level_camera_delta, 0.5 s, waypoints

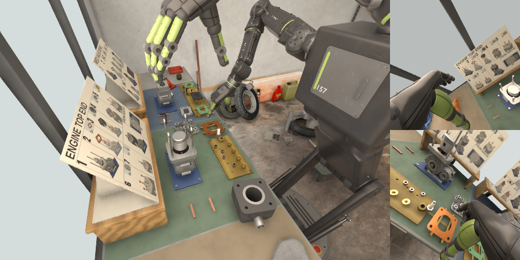R 96 530 742, -3 100 0, -93 -3 -36, 72, tips 15 -12 123, 15 106 124, 6 44 75, -10 40 66, -22 39 60. L -11 116 305, 0 100 0, 95 0 30, 96, tips 15 12 123, 21 -106 124, 4 -106 125, -13 -107 122, -28 -104 102. Base. Camera 623, -3 65 76, 100 4 0

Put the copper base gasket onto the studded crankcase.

R508506504498507495499t500500500i500500500m500500500r500500500l500501501 B500500500
